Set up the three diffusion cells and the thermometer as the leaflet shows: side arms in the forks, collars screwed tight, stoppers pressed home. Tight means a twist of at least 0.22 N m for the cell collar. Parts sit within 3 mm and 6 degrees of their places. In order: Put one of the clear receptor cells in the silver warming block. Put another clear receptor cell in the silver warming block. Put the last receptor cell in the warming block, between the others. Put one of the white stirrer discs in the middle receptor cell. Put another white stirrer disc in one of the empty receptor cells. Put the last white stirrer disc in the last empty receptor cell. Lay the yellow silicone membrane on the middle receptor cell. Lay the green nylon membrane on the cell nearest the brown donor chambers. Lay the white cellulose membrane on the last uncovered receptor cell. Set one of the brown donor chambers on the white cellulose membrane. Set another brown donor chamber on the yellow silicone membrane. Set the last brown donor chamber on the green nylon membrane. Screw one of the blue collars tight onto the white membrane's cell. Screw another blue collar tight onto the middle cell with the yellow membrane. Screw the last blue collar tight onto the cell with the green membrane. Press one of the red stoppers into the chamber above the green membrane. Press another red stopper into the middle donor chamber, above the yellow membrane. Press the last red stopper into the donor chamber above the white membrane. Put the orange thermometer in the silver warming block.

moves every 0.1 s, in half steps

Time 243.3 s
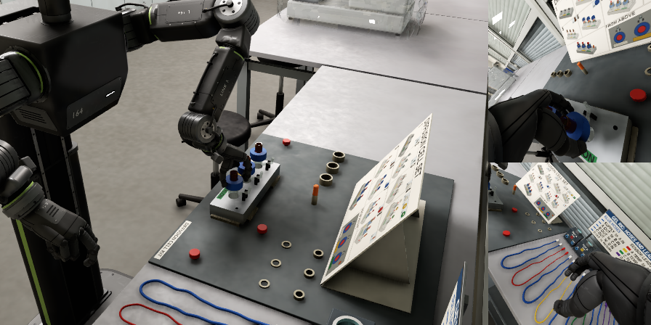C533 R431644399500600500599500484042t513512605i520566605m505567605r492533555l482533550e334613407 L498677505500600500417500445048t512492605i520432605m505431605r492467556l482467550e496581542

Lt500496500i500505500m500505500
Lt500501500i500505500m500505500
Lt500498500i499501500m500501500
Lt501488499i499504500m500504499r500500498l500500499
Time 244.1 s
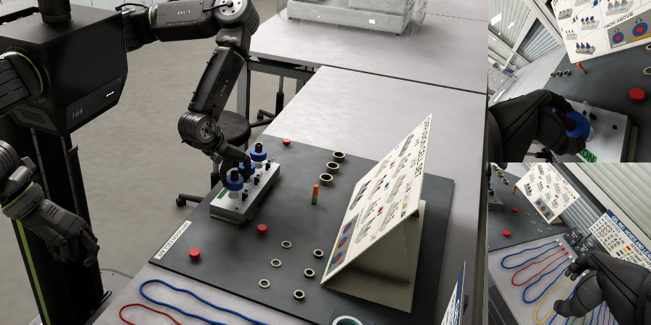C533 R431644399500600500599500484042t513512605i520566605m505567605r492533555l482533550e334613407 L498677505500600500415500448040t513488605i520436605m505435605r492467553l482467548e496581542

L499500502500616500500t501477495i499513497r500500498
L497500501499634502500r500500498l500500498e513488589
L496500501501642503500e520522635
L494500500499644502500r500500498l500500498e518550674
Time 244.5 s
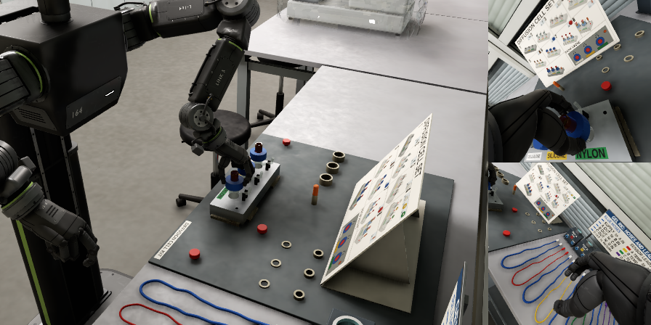C533 R430644399501600500599500484042t513512605i520566605m505567605r492533555l482533550e334612407 L498677504499600501400499508040t513489605i521437605m505436605r492467551l482467546e498579553

L495500502498646499500e506562691
L496500505498646499500e490564683
L496500505498646499500t501475495i498511498r500499498l500499499e480544650
L498500506498644499500e479516599
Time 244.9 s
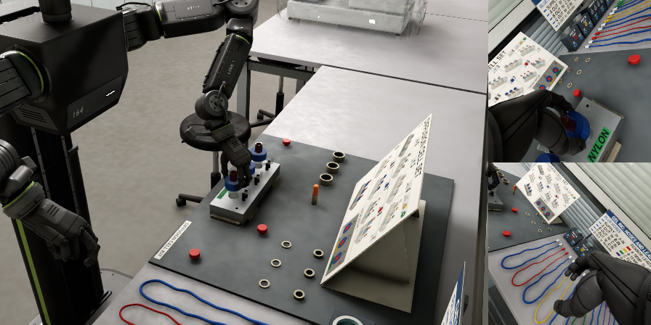C533 R431644400500600500599500484042t513512605i520566605m505567605r492533555l482533550e334613407 L497677504499600503434498575040t513489605i521437605m505436605r492467549l482467544e498587579

L499498504496620501500
L499498502494590500500e494470506
L499498502496562501500t501476495i499513498r499499499l500499499e499466478
L499500502497548501500e501472479
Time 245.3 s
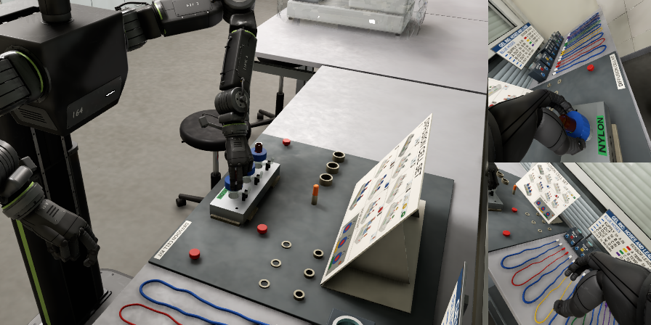C533 R431644399500600500599500484042t513512605i520566605m505567605r492533555l482533550e334613407 L497677504501600501483499599040t512488605i520436605m505436605r492466548l482466544e497584584

L501500503499544502500e502478475
L501500503500542500500e502492488
L502500501498544499500
L500500500501562498500r500499500
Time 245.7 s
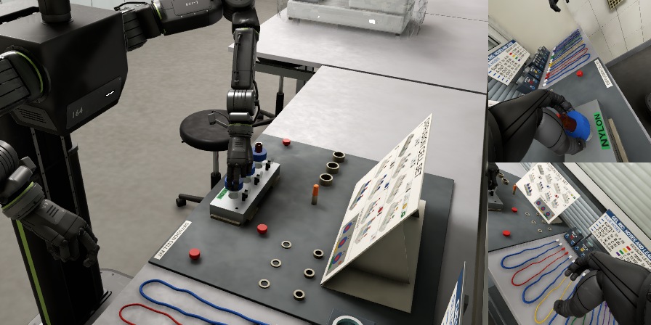C533 R430644399500600500599500484042t513512605i520566605m505567605r492533555l482533550e334612407 L497677504501600501506499600040t513488605i521436605m505436605r491465547l482465543e497583582

L497500501500586500500e500602540
L496500505499610504500
L496500505498628506500e511586474
L496500505498638506500
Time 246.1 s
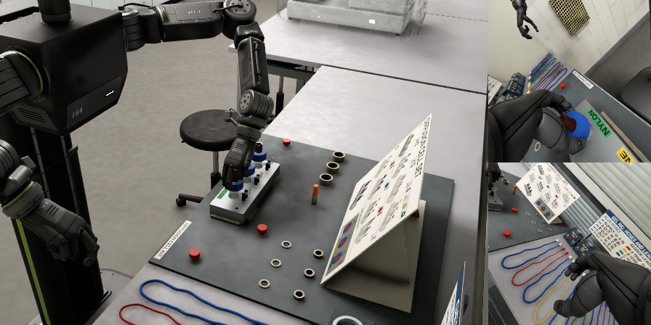C533 R430644399500600500599499484042t513512605i520566605m505567605r492533555l482533550e334612406 L497677504502600502551498586040t513488605i521436605m505436605r491464547l482465543e497597585

L497500503499644504500e521540412
L499498504499628504500e519518405
Re500502500 L499498504499598502500
L499498504500568500500
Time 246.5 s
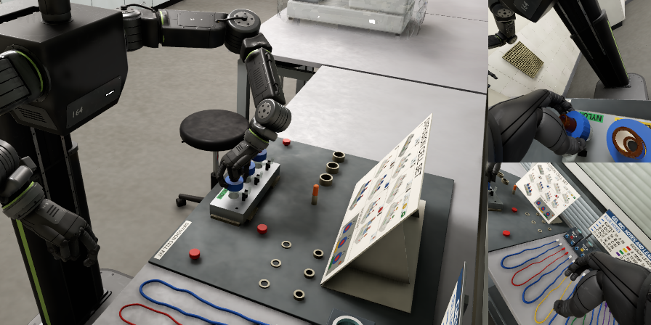C533 R431644399500600500599500484042t513512605i520566605m505567605r492533555l482533550e334612407 L497677505500600500594500535040t513488605i521436605m505436605r491464547l482465543e500602573

L499498504502548501500
L499498502503538499500
L499498502503536499500e503500467
Re505500498 L499500502501534498500e504492465
